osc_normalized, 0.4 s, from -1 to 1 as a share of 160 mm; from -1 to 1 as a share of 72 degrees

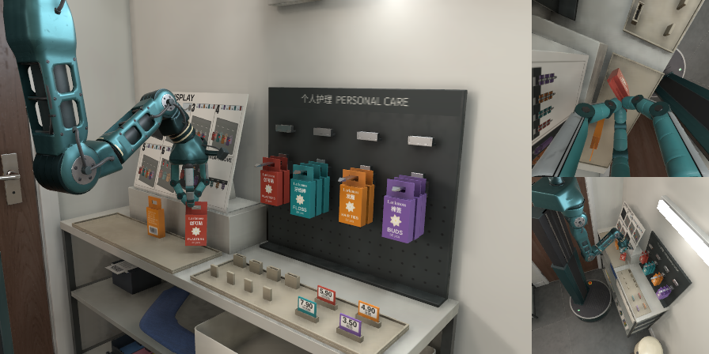R 323 227 141, 0 0 -100, -90 -44 0, 0, tips 0 -6 152, 10 6 152, -7 4 152. Base. Camera 265 -838 427, 22 95 -21, 97 -23 0

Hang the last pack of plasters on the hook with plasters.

[0.095, -0.234, 0.334, 0.006, -0.004, -0.182, 1.00, 0.000, 0.000, 0.000, 0.000, 0.000, 0.000, 0.000, 0.000, 0.000, 0.000, 0.000, 0.000]
